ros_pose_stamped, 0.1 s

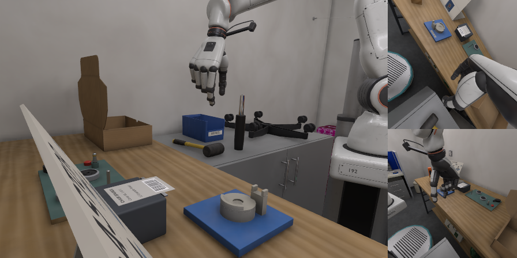R 212 -487 230, -35 -4 -94, 94 2 -35, 40, tips 22 22 177, 22 106 178, 9 62 106, -14 57 94, -30 56 85. Base. Camera 990 -107 291, -84 -51 -21, -52 85 3
pose: {position: {x: 0.2121, y: -0.4872, z: 0.2301}, orientation: {x: -0.686, y: -0.705, z: 0.140, w: 0.112}}
gripper: {position: 0.0405}
thumb: {thumb_x: 0.0216, thumb_y: 0.0220, thumb_z: 0.1766}
index: {index_x: 0.0219, index_y: 0.1060, index_z: 0.1783}
middle: {middle_x: 0.0086, middle_y: 0.0615, middle_z: 0.1059}
ring: {ring_x: -0.0140, ring_y: 0.0572, ring_z: 0.0941}
little: {little_x: -0.0301, little_y: 0.0558, little_z: 0.0849}
base: {forward: 0.0000, left: 0.0000, turn_left: 0.000}

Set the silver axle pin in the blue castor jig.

pose: {position: {x: 0.2662, y: -0.4938, z: 0.2238}, orientation: {x: -0.690, y: -0.694, z: 0.177, w: 0.103}}
gripper: {position: 0.0295}
thumb: {thumb_x: 0.0216, thumb_y: 0.0320, thumb_z: 0.1766}
index: {index_x: 0.0219, index_y: 0.1010, index_z: 0.1783}
middle: {middle_x: 0.0086, middle_y: 0.0616, middle_z: 0.1059}
ring: {ring_x: -0.0141, ring_y: 0.0573, ring_z: 0.0943}
little: {little_x: -0.0297, little_y: 0.0558, little_z: 0.0849}
